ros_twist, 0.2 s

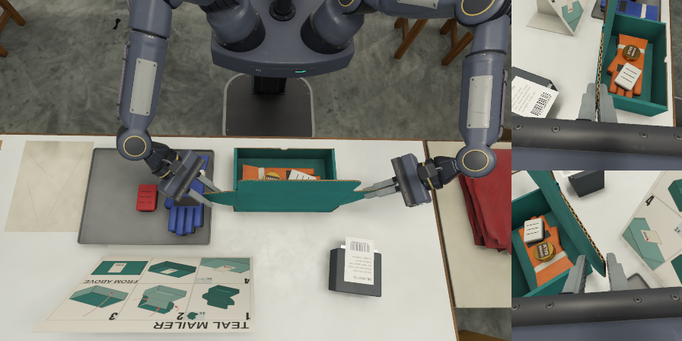R 630 -196 977, 37 68 -64, 88 -48 0, 26. L 620 185 998, 14 -76 -64, -98 -18 -1, 2. Base. Camera 810 -113 1741, -31 3 -95, 0 100 3

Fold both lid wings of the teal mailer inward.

right_twist: {linear: {x: 0.010, y: 0.013, z: -0.005}, angular: {x: 0.00, y: 0.01, z: -0.48}}
right_gripper: {position: 0.026}
left_twist: {linear: {x: -0.024, y: -0.007, z: 0.003}, angular: {x: -0.01, y: 0.02, z: 0.41}}
left_gripper: {position: 0.000}
cmd_vel: {linear: {x: 0.000, y: 0.000}, angular: {z: 0.00}}
